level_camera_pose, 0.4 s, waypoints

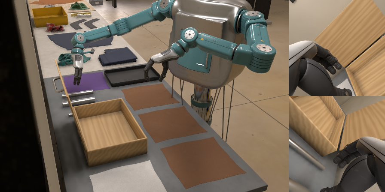R -364 735 1504, -20 97 -14, 20 -10 -97, 57, tips 15 11 124, 21 83 125, 4 83 125. L 42 565 1176, -24 97 -9, 91 26 34, 45, tips 15 -17 124, 21 -77 125, 4 -77 125. Base. Camera 1736, 0 48 87, 100 0 0
R409684626480597486520490403057t500500500i500500500m500500500 L510641544476597491591526534045t500500500i500500500m500500500 B500500500

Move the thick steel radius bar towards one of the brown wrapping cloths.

R408696627484598494536500407057i500499500 Li499500500
